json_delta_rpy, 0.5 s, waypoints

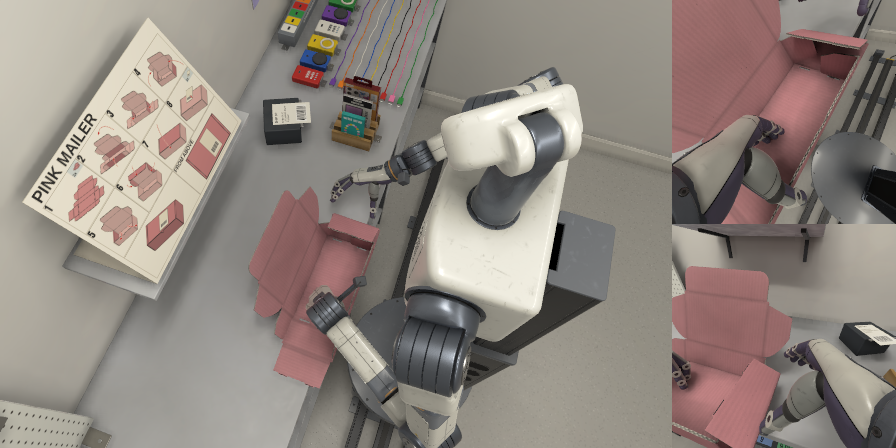R 312 -206 869, 14 58 -81, 99 -5 14, 96, tips 15 -11 123, 21 104 124, 4 105 126, -13 105 122, -27 101 104. L 261 60 799, -41 -2 -91, -77 54 33, 92, tips 15 5 124, 21 -102 125, 4 -102 125, -13 -102 122, -27 -101 104. Base. Camera 164 411 2122, 13 -40 -91, -94 -33 1

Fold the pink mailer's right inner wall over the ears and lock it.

{"right": {"position": {"x": 28.2, "y": -11.4, "z": -47.3}, "rotation": {"roll": 16.4, "pitch": -4.2, "yaw": -3.0}, "thumb": {"thumb_x": 0.0, "thumb_y": -1.1, "thumb_z": 0.0}, "index": {"index_x": 0.0, "index_y": 1.5, "index_z": 0.0}, "middle": {"middle_x": 0.0, "middle_y": 0.5, "middle_z": 0.0}, "ring": {"ring_x": 0.0, "ring_y": 1.0, "ring_z": 0.0}, "little": {"little_x": -0.8, "little_y": 3.4, "little_z": -1.9}}, "left": {"position": {"x": -2.7, "y": 0.2, "z": -6.6}, "rotation": {"roll": 0.3, "pitch": 1.9, "yaw": -0.3}, "thumb": {"thumb_x": -1.0, "thumb_y": -0.8, "thumb_z": 1.0}, "index": {"index_x": 0.1, "index_y": -0.1, "index_z": 0.0}, "middle": {"middle_x": -0.4, "middle_y": 0.0, "middle_z": 0.5}, "ring": {"ring_x": -1.0, "ring_y": -8.9, "ring_z": -1.0}, "little": {"little_x": -0.2, "little_y": -1.4, "little_z": -0.8}}}
